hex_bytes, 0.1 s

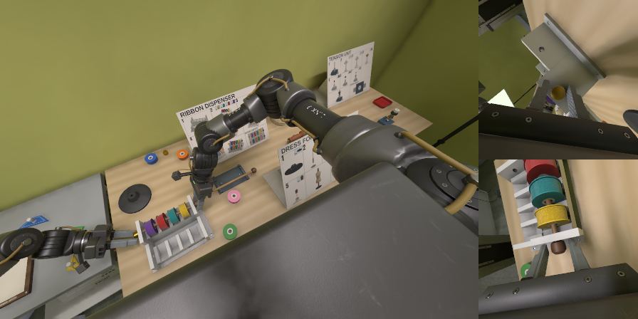R -163 642 235, -23 89 -40, -48 26 84, 38. L -372 651 109, 89 43 16, -41 58 71, 34. Base. Camera 738, 0 83 56, 100 0 0

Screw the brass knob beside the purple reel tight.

800800800800800800A857F18067F582B7F17DEE38800800800
